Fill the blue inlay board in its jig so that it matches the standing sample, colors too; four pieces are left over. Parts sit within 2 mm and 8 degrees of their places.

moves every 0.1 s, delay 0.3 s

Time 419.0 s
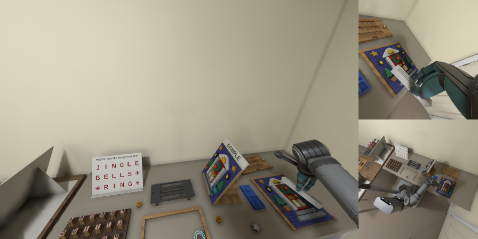C523 R625607336491599493595510528009t513528604i520550605m505549605e587580256

R557549540500506498500
R544547531500505498500
R533543523500504498500
R522537515
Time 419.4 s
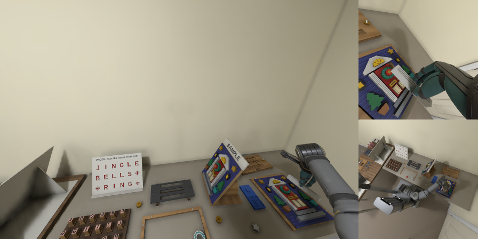C523 R645621350490599493597511521009t513528604i520550605m505549605e591587273

R514533510
R507528505
R503525502t501516495i498492497m500491496
R501519501
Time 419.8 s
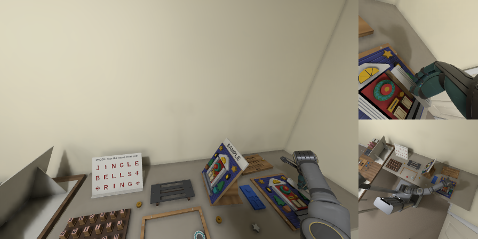C523 R657638358491599493598511517009t513528604i520550605m505549605e591600290

R500513500
hold
R500502500t500515495i499493498m499492496
Rt500514495i499494498
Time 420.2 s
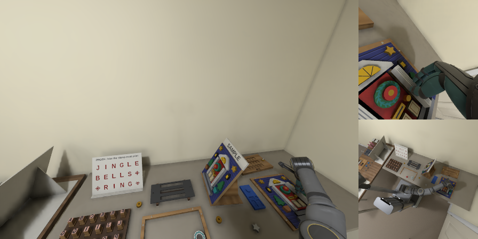C523 R657646359491599493598510517009t513528604i519550605m506549605e593602289

Rt500513495m499493496
hold
hold
Rt501515494i499493497m499492496
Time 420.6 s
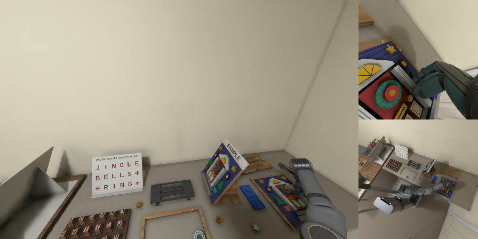C523 R657646358491599493598510517009t513528604i519550605m505549605e593603289

R499499500t501517494
hold
Ri499492497
hold
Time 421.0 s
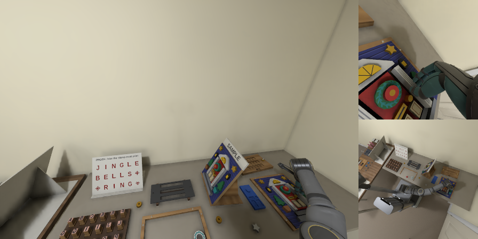C523 R657646358491599493598510517009t513528604i519550605m505549605e593603289

R499500500
hold
hold
R500501501501497501500
